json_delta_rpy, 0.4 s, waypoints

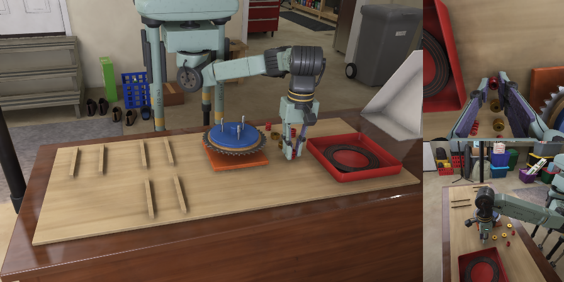R 800 154 35, 0 0 -100, -10 -100 0, 18. Base. Camera 1520 -257 520, -84 21 -50, 24 97 1

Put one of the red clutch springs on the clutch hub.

{"arm": {"position": {"x": -2.1, "y": -12.1, "z": 69.1}, "rotation": {"roll": -0.1, "pitch": 0.0, "yaw": 5.8}, "grip": 0.10}, "base": {"forward": -0.1, "left": -0.2, "turn_left": 0.0}}
